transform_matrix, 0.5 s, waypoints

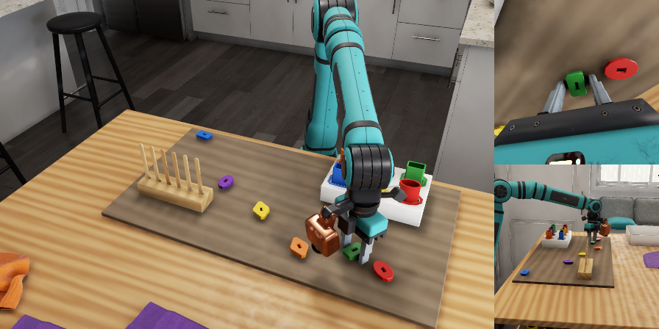R 601 407 897, 0 0 -100, 35 94 0, 46. Camera 1287 686 1652, -62 -52 -59, -62 78 -4
matrix: -0.935 0.354 0.001 0.601 0.354 0.935 -0.005 0.407 -0.003 -0.004 -1.000 0.897; gripper: 0.046

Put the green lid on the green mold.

matrix: -0.935 0.354 0.002 0.600 0.354 0.935 -0.002 0.407 -0.002 -0.001 -1.000 0.897; gripper: 0.000
